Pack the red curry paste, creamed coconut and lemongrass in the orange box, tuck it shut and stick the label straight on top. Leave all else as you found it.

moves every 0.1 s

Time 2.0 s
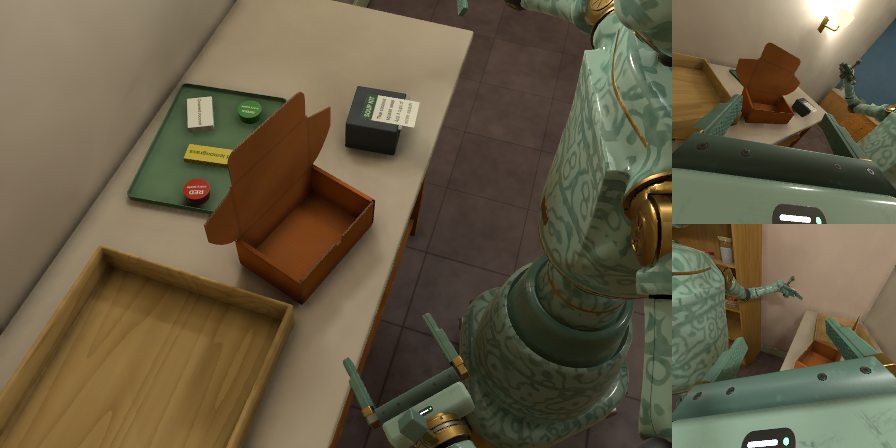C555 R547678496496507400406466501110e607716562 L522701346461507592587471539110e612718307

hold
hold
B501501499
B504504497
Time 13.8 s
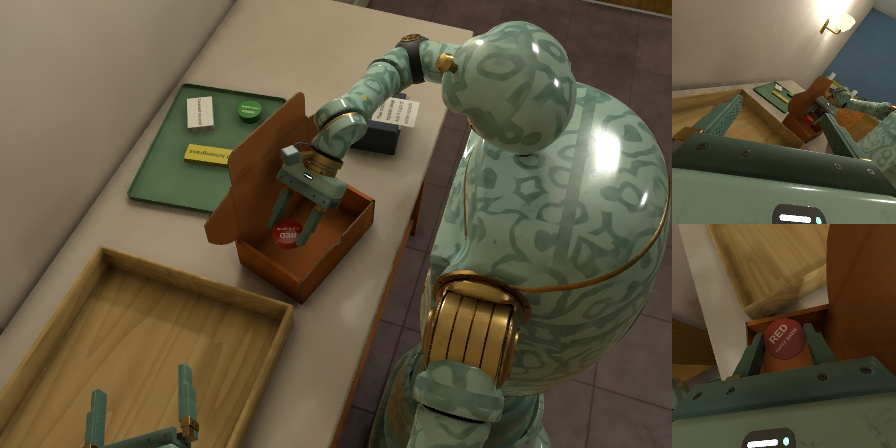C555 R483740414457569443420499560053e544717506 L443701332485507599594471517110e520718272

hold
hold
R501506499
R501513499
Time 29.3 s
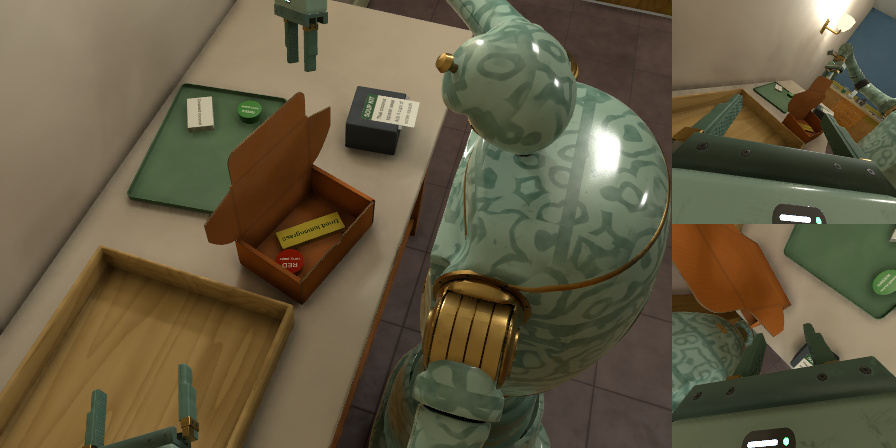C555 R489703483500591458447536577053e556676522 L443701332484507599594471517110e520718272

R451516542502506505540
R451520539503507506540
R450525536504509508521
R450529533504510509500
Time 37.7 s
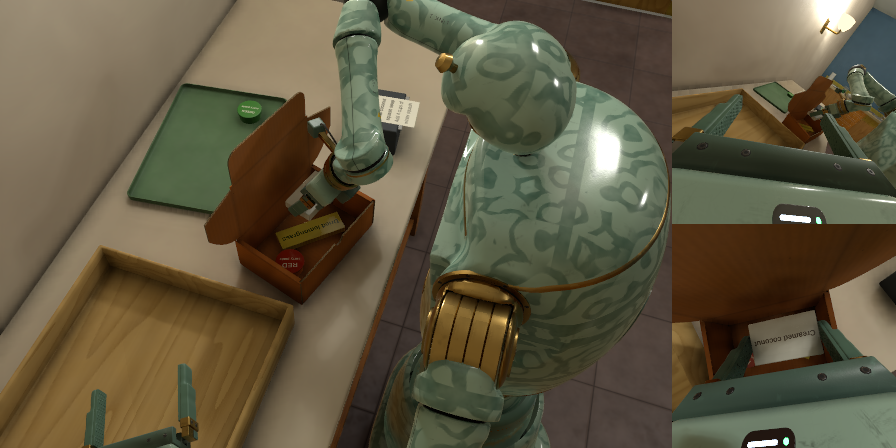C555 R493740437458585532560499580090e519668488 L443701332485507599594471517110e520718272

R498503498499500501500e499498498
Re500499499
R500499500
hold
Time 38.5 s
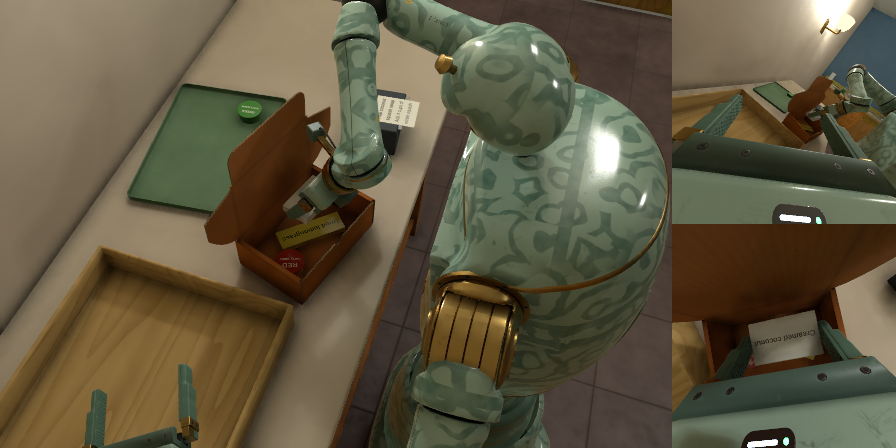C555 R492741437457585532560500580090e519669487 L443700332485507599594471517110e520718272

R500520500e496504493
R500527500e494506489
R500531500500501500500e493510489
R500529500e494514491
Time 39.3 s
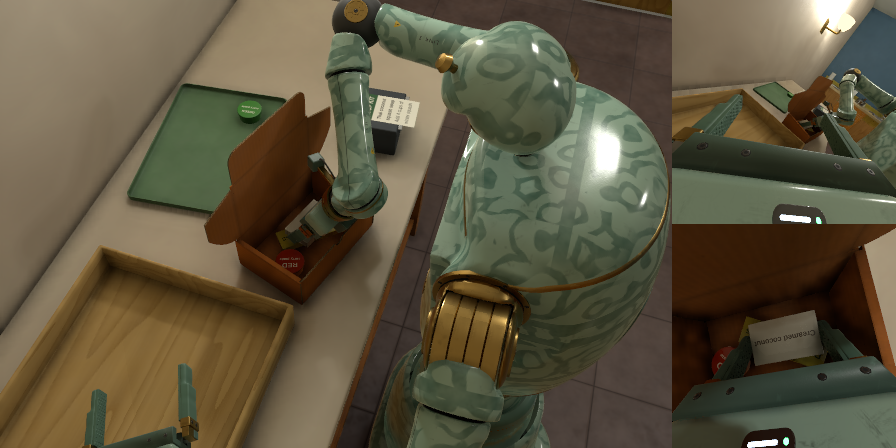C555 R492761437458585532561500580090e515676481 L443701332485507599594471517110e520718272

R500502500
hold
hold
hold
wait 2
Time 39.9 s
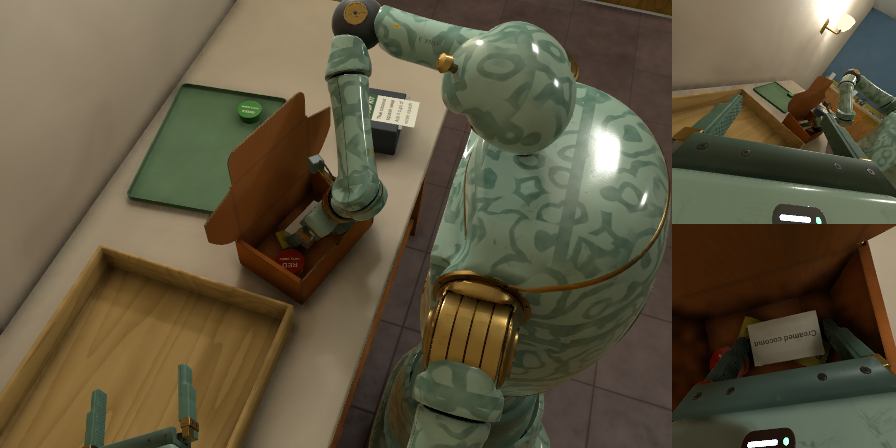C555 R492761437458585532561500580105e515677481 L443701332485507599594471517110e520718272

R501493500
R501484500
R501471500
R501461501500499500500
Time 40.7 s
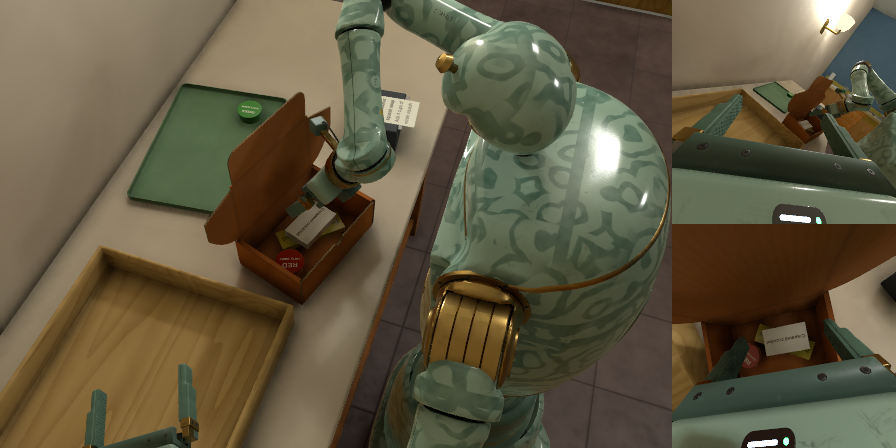C555 R494738439457585532560500580105e521661487 L443700332485507599594471517110e520718272

R503491504
hold
hold
hold
B497499498
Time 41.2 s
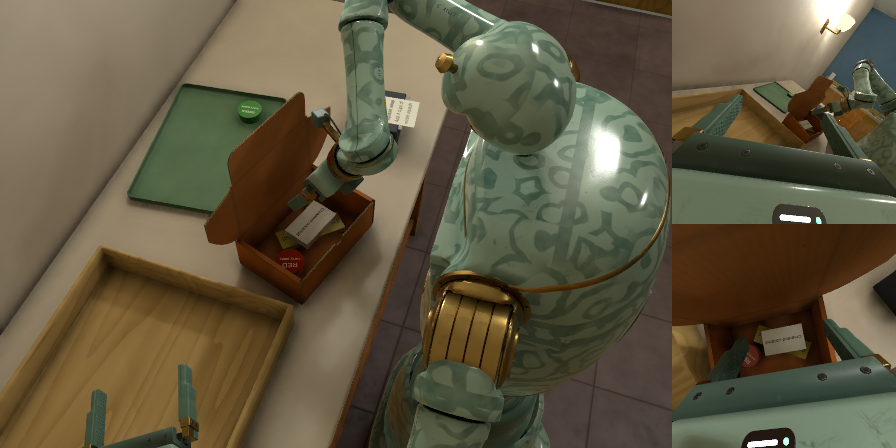C555 R494736440458585532560500580105e522659488 L443701332485507599594471517110e520718272

B485496494
B470492488
B456489483
R505497500 B449487480
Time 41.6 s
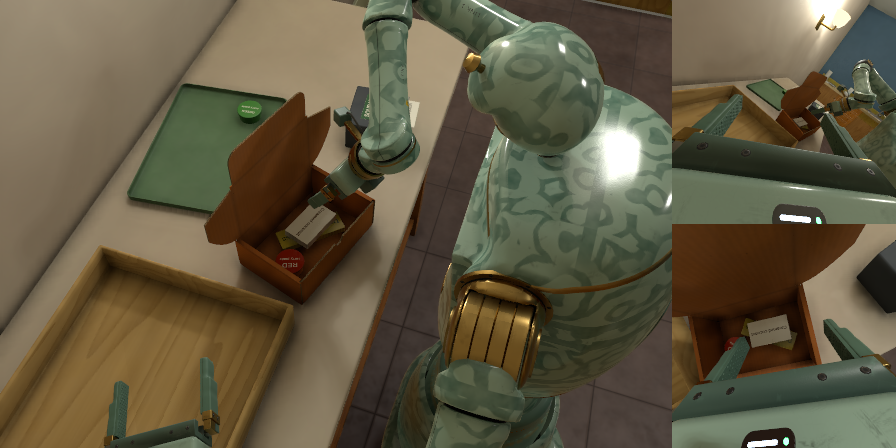C555 R503736441459585533562500578105e536659489 L449701334487507599594471514110e528718273

B447486480
B452487482
B463490486
B478494491
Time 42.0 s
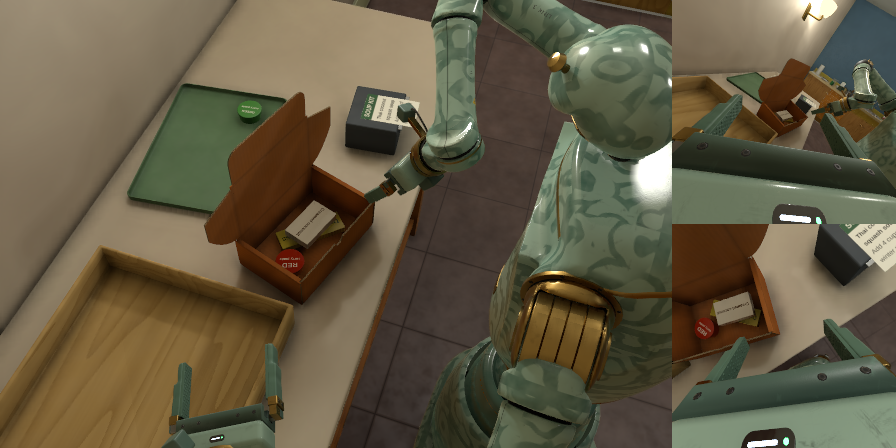C555 R532736443460585535566500575105e562659489 L471700340493507600595471509110e543718274

hold
hold
hold
hold
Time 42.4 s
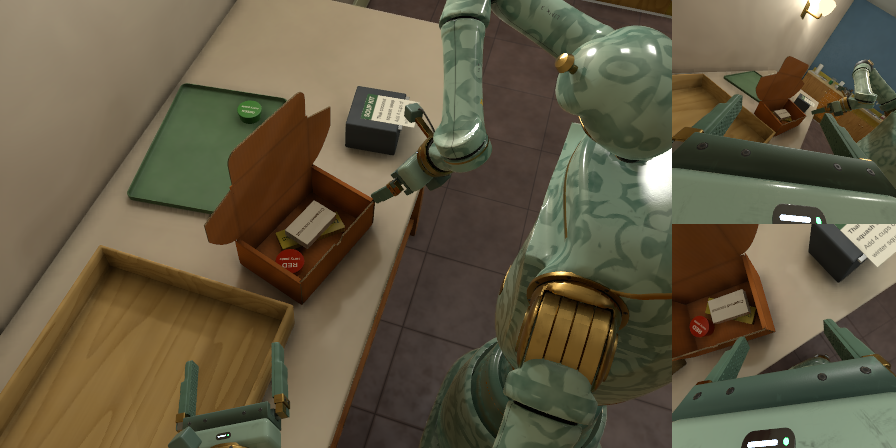C555 R533736444461585535567500574105e565659489 L472701340493507600595471508110e544718274

hold
hold
hold
hold
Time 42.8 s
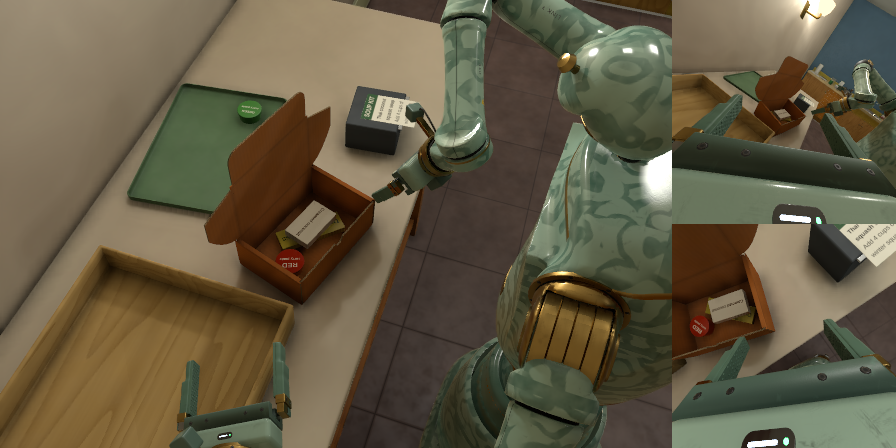C555 R533736443461585535567500574105e565659489 L472701340493507600595471508110e544718274

hold
R496495503500497499460 L499502506498502502460
R490489507499492497460 L497506515496505505460
R482482514499486495460 L494510528493509509460
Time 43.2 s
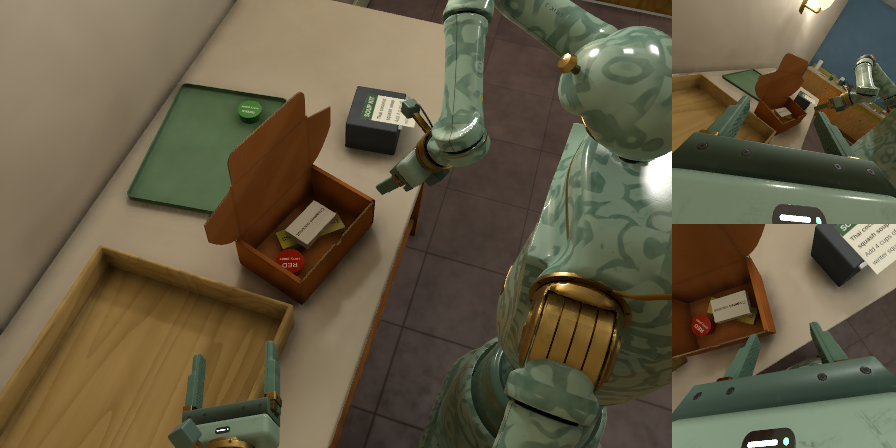C555 R532735444461585534565499576070e567658492 L472701342495509600596473507090e541716274

R476475519499480493465 L492513539489512512460
R473472522499476492500 L489511545485514513464e458483521
R473473522499474492500 L488509546482515513500e454486531
R474474521499473492500 L487507546481514512500
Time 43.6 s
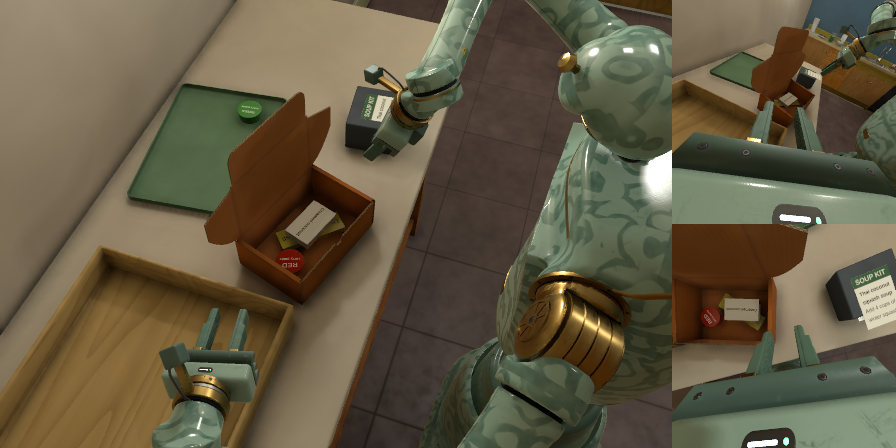C555 R520723453462591519535494594030e579655502 L467707361513529595599491489030e525710283

R476477520500473492500 L487505545479513511500
R478480518501473492500 L488502542478513511500
R481482517501473492500 L489501540478512511500
R483485516501473493500 L489501538478511511500
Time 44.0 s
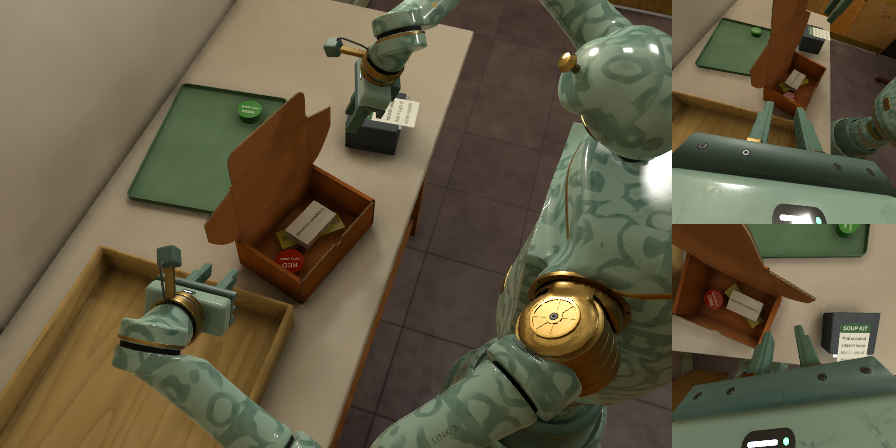C555 R512716461468595507500492600030e583653504 L463709377523555580596500473030e508701301

R484487515501473493500 L489500537477511511500
R486490513501473493500 L490499535477511511500
R488492512501473494500 L491499533477510512500
R491494510501472494500 L491500531477509512500
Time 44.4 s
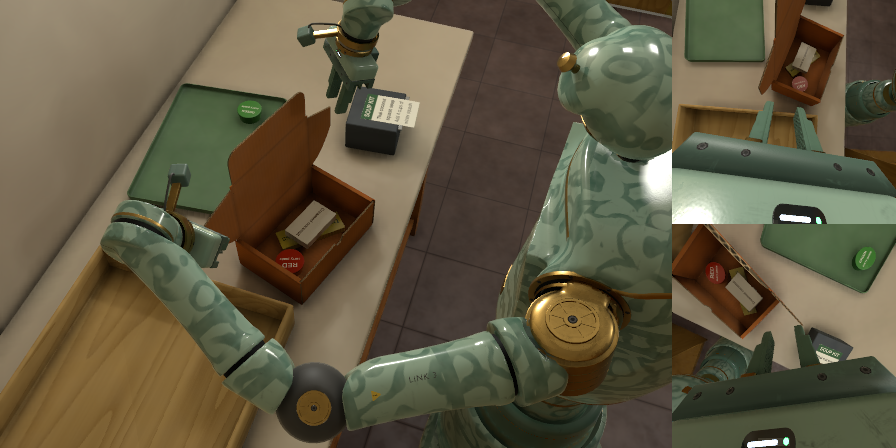C555 R504710468479598496457494590030e581653502 L458709394523584549589503455030e498686322

R493496509501473494500 L491499529478509512500
R494498507501474495500 L492499527479509512500
R495500506500476496500 L493499523481508511500
R497500504500482497500 L495499517485506509500
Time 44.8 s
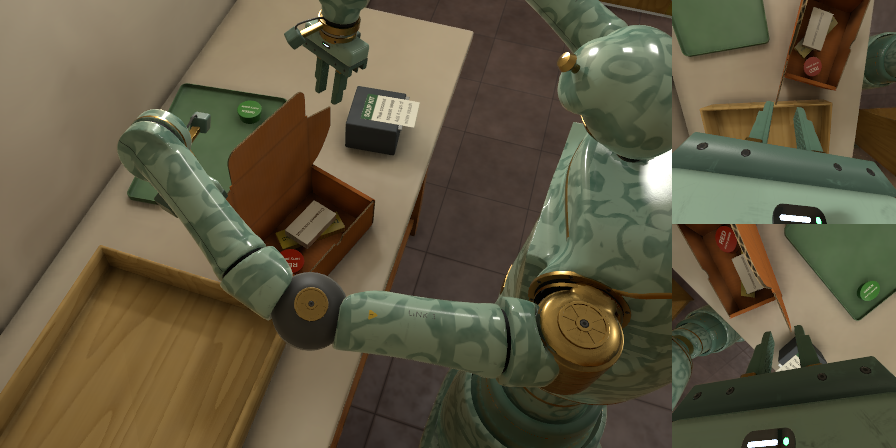C555 R501710471490599491427499568030e576653499 L454709405512597519582501443030e498673345

R499500502500488498500 L497499511491504506500
R500499500 L499500505496502503500
hold
hold
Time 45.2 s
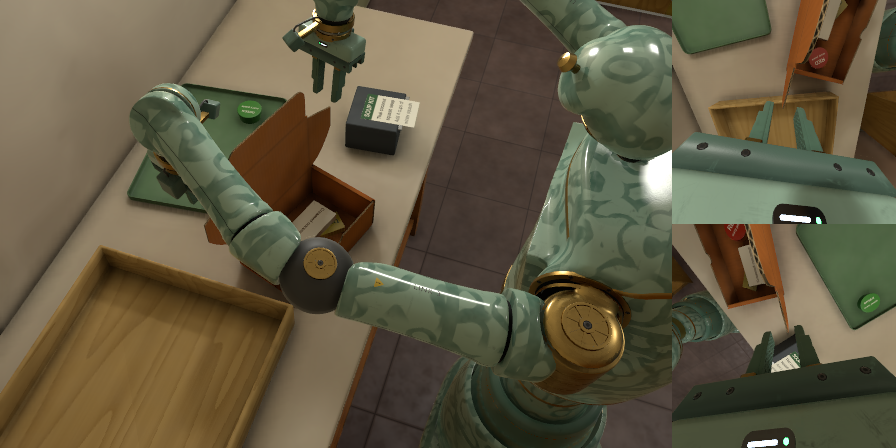C555 R501710472493599490420500560030e575654498 L453709408507599510580500439030e499670352

hold
L501499500
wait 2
L501498499
hold
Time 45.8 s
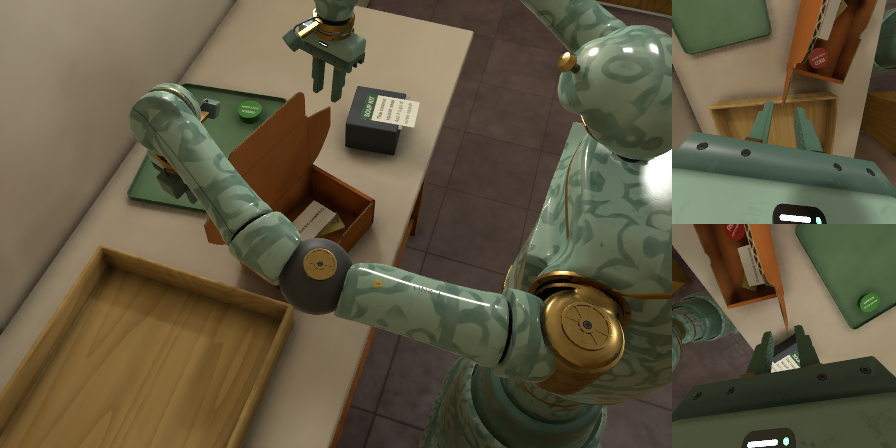C555 R501710472493599490420500560030e575653498 L453709408507599510580501440030e499670352

L501499500
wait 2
R501503500 L501504500
R500509500501499500500 L501509500500499500500
R499517500 L501517500
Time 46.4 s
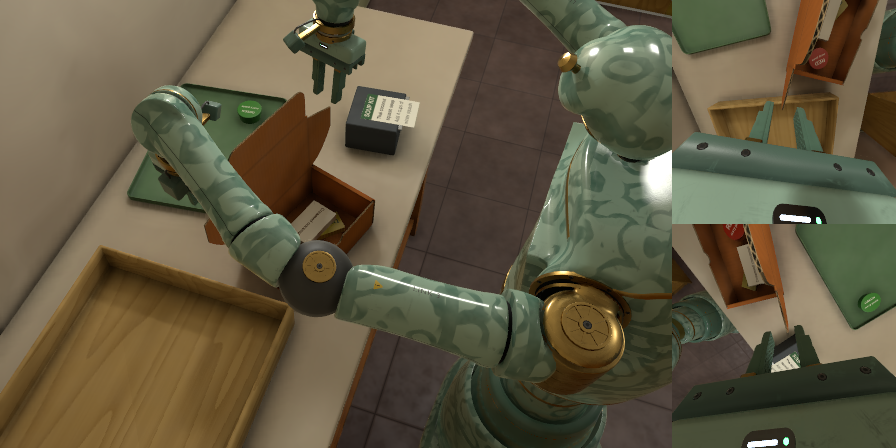C555 R501711472493599490420500560030e575654498 L454711408507599510580500440030e499671352

R499524499 L501524500
R499526499 L502526501
R499524499 L502524502499500500500
R499518499 L502518502
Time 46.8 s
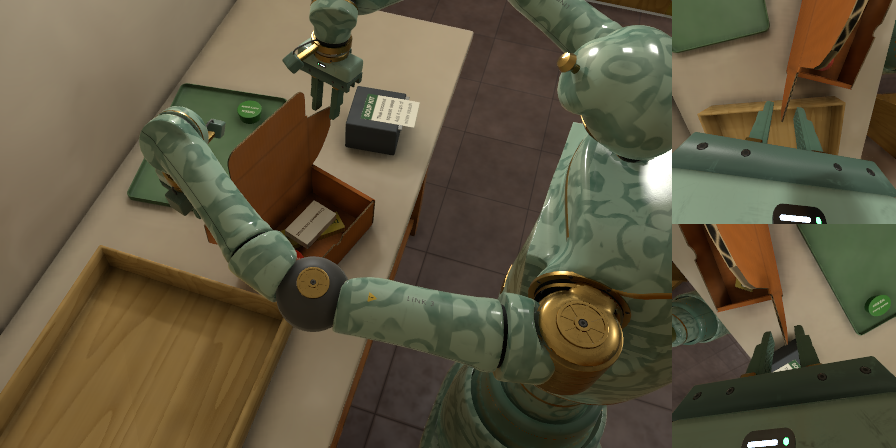C555 R500720472493599491419500559030e573660499 L454720409507599510580500440030e498677350

R500511499 L502511501500500500500
R500505499 L501505500
hold
hold
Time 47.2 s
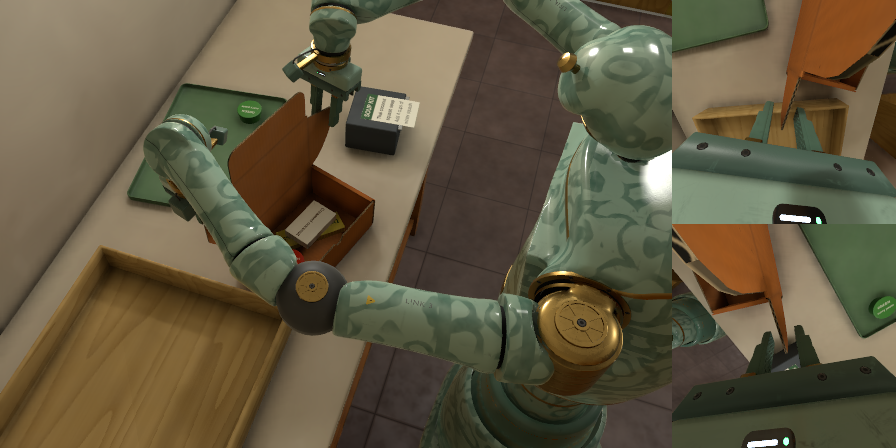C555 R500725471493599491419500559030e573661499 L454724409507599509580500440030e498679350

R501499500500500500470 L501499500500500500470
hold
R500500499 L501500499
hold
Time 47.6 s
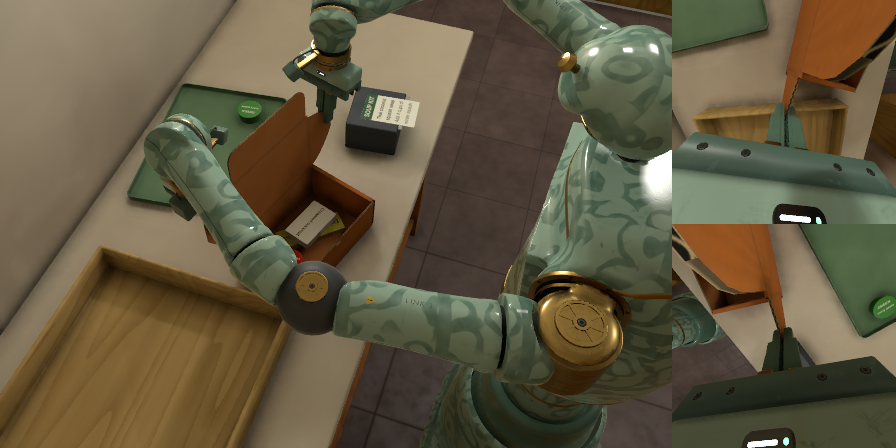C555 R500725471493599491419500559002e572661499 L454724409507599509580500440002e498679350

hold
L500500500
hold
hold
R501500499500503500500 L501500499500497500500
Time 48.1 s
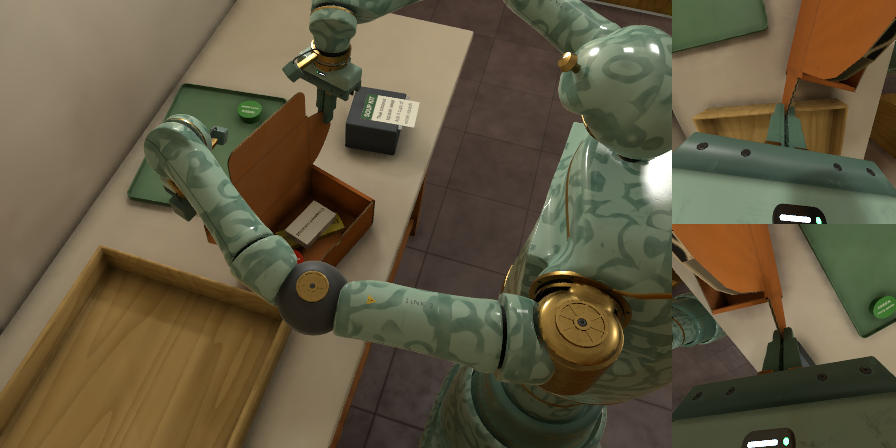C555 R500725471493599491419500559002e572661499 L454724409507599509580500440002e498679350

R502500497500507500500 L503500498500493500500e499507494
R504500495500513500500 L505500497500487500500
R506501493500518500500 L508500497501483500500
R506501492500521500500 L509500497501479500500
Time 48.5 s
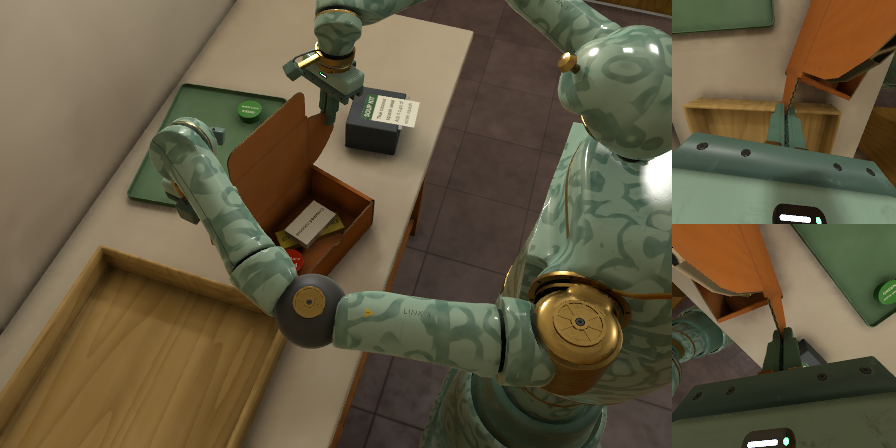C555 R502725470491599492431499572002e574661500 L456724408505599511589500455002e497682346

R506501491500523500500 L510500497501477500500
R506501490500524500500 L511500498501477500500
R505501490500524500500 L512501499501476500500
R504502489500524500500 L512501499501476500500
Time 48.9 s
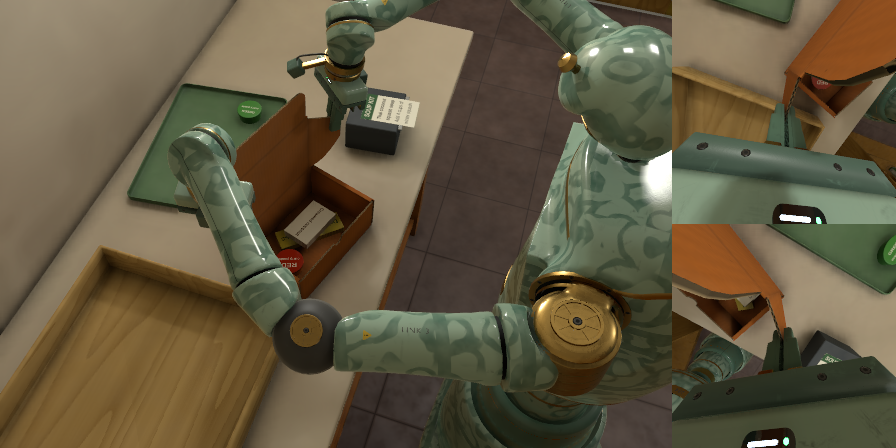C555 R504725466488599496455498589002e575660501 L460724407501599512598502482002e497686339

R504502489500525500500 L512501500502476500500
R503502488500525501500 L512501501502475500500
R503502489500525500500 L512501502502475500500
R502502489499525500500e494496492 L512500503502476500500e500503494
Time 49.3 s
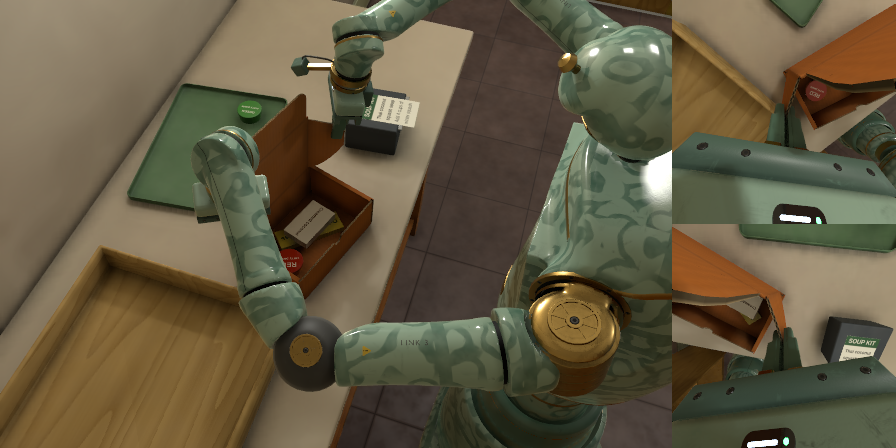C555 R505725461484599502494497600002e574659499 L465725406494599514597502523002e497689335

R501502488499525500500 L512501503502476500500e500499494
R501502488500525501500 L512501504503475500500e500499496
R500502489500525501500 L511501505503475500500e500499497
R499502489499525502500 L511501506503476500500e500499499
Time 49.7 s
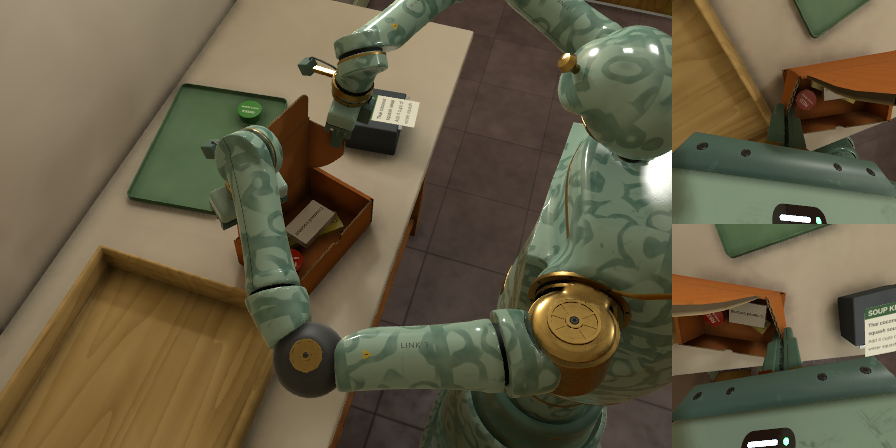C555 R505726457483598507525498597002e571657496 L469725408489599513585502552002e497689334

R498503489499525502500 L510501506504476501500e500499499
R499503490500523503500 L510502505505478502500e500503499
R501504490501520505500 L510503503506482503500e501505493
R504506491503514507500 L509505500507488506500e501505487
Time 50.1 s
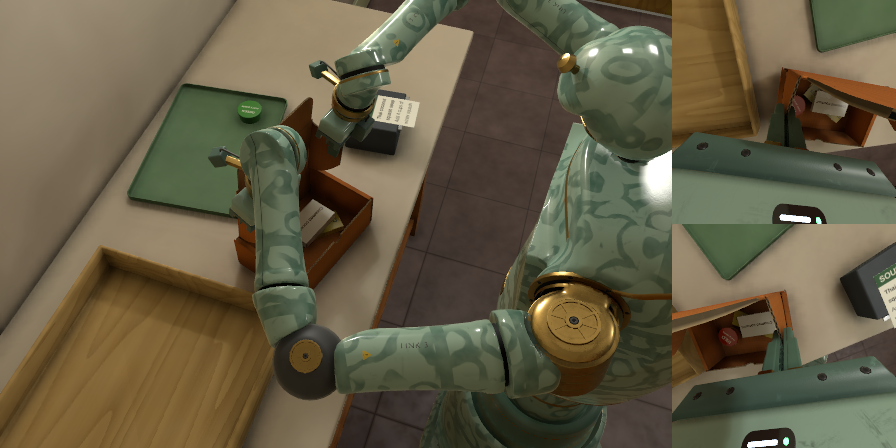C555 R504727452479597515558500581002e568657492 L474726410481597514561500579002e497689333

R506508493505508508500 L508507497508493508500e502504482
R508510494507504509500 L509508495508496510500e503506477
R509510494507502509500 L508509494508498510500e504509477
R509511495508501510500 L508510494509499511500e505510476
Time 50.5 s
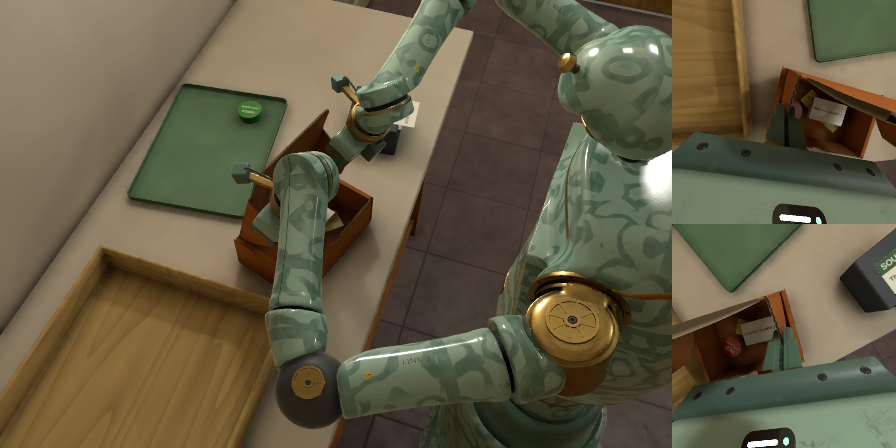C555 R507730449466591526564502577002e567656490 L477729409466591524556499583002e498692324

R508512495508501511500 L507510494509500511500e506508477
R508511495508501510500 L507510494509500511500e507509479
R507511496508500509500 L506509495508500510500e507511482
R505508497506500507500 L505507496506500508500e505504487
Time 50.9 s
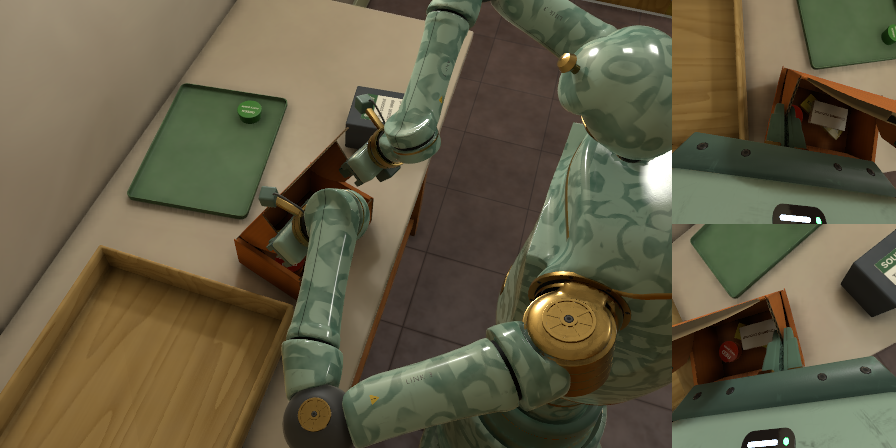C555 R510734447452580536563503578002e563655484 L480734406452580535556498583002e501696315

R504505498503501505500 L503504498504500505500e502495491
R502503500501501502500 L502502499e500494495
hold
hold
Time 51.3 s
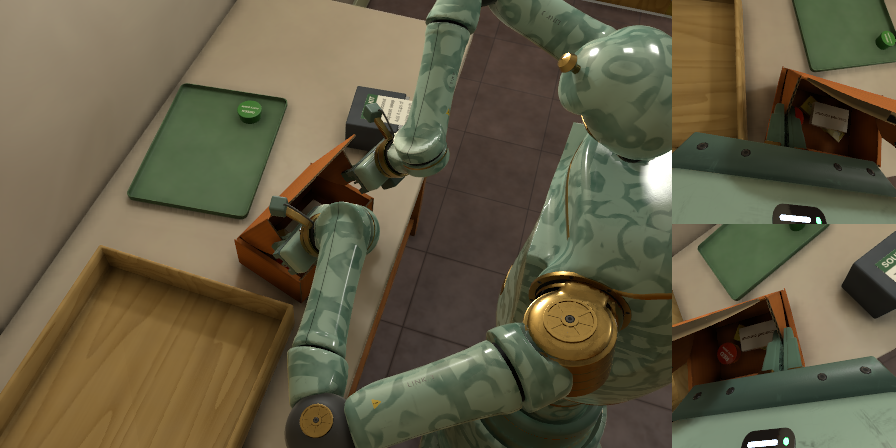C555 R510736446448576539563503578002e562655482 L481735406448577538557498582002e501695313

R501500500
R501500500500501499528
hold
hold
hold
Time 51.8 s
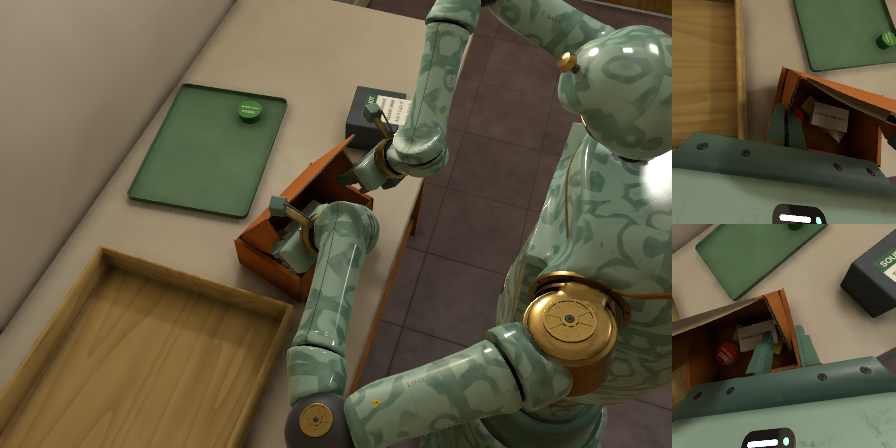C555 R511736447449577539563503577030e562655482 L481735406448577537556498583002e501695313

R501498499
R504494498
R509487496
R517478499
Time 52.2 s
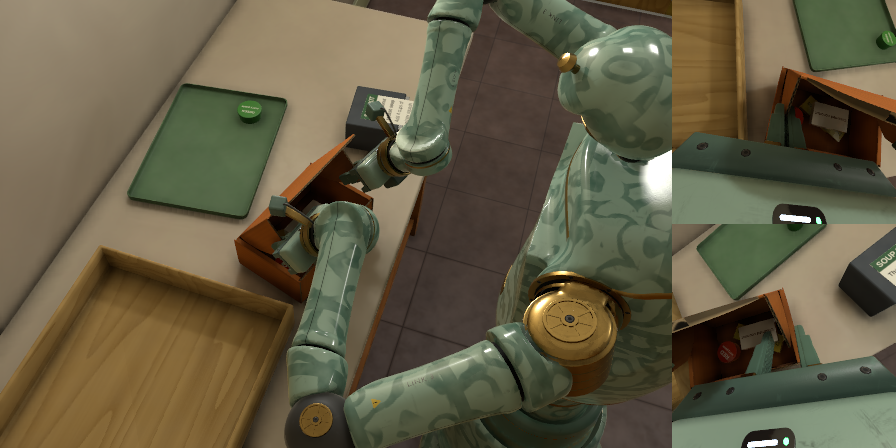C555 R512734446449577539564503577030e563653482 L481735406448577537556498583002e501695313

R525472503499501500500
R526472512496501499500
R521478518492501499500
R510485517484502498500
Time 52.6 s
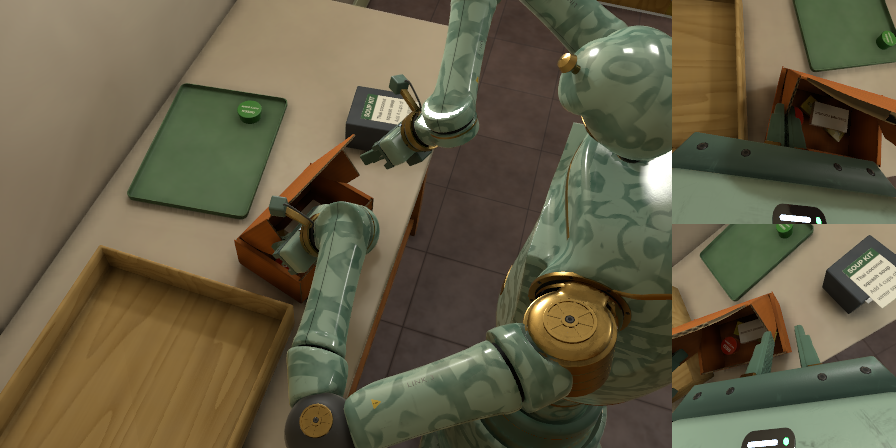C555 R522723450450579535564507576030e573647491 L481735406448577537556498583002e501695313

R500490512477503497500
R495494507474503497500
R494495503472502498500
R496496500472501498500
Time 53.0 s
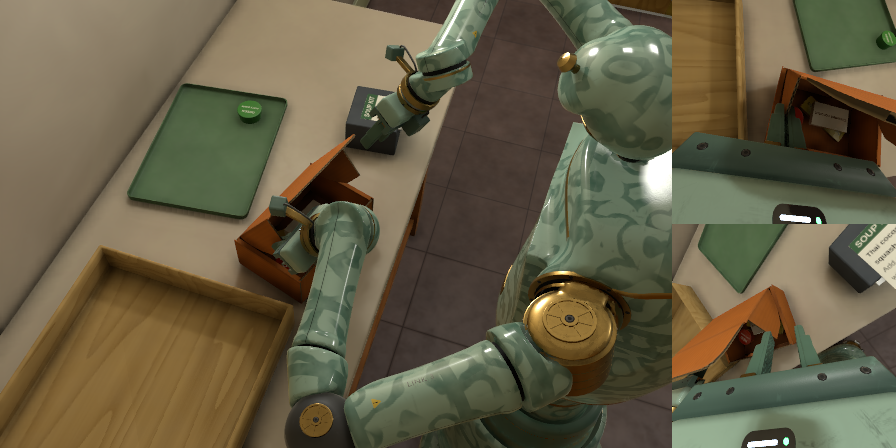C555 R521720453454588510568527568030e586658509 L481735406448577537556498583002e501695313

R497496499471501498500
R498496498471501499500
R499496497471501499500
R500496497471501499500
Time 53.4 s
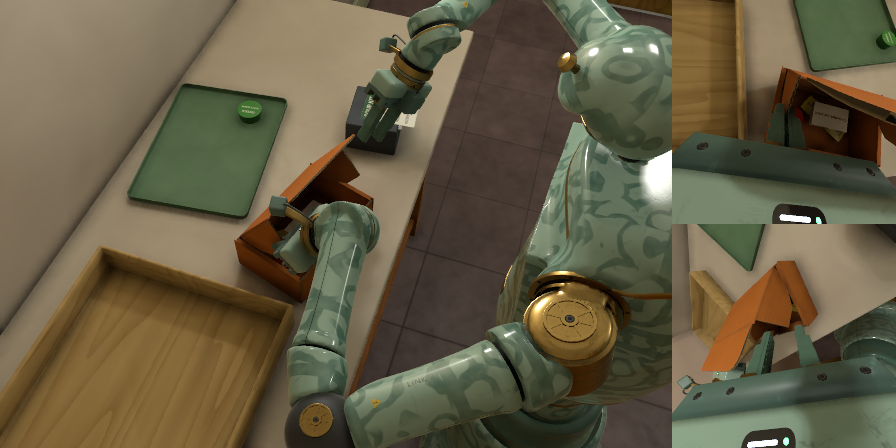C555 R520718452456586474570551550030e598671518 L481735406448577537556498583002e501694313

R500495496471501500500e524527511
R500495496471501500500
R500495496471501500500
R499494497471501501500
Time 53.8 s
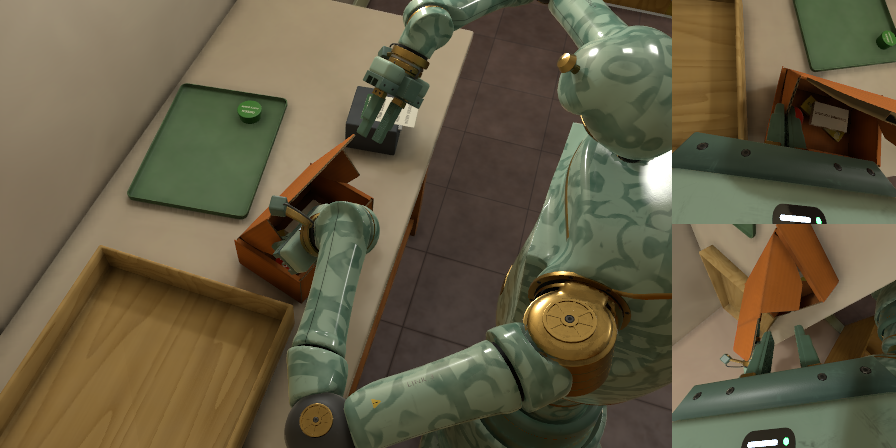C555 R520716451455565438571568520030e607683521 L481735406448577537556498583002e501695313

R499493498471501501500
R499493498471502501500
R498493498471502501500 L500500500501500500500
R497493499471502501500
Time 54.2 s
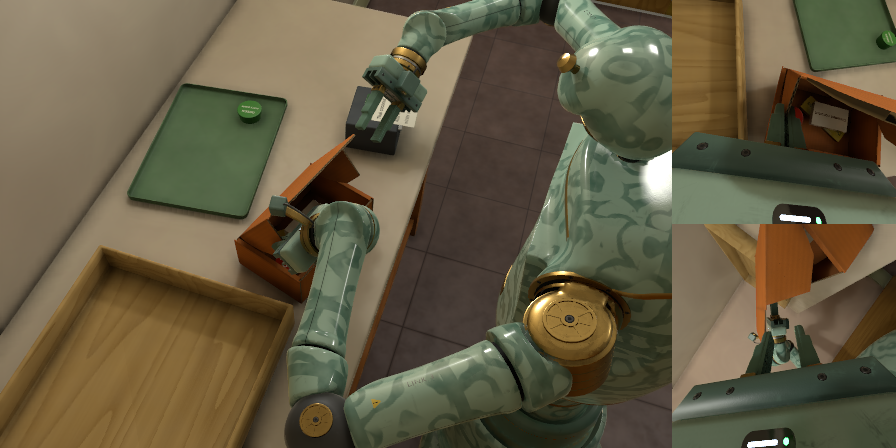C555 R519714450453538421570571492030e613696521 L481735406448577537556498583002e501695313

R496492500471502501500
R495492500472502501500
R494491499473502501500
R491492494478502501500
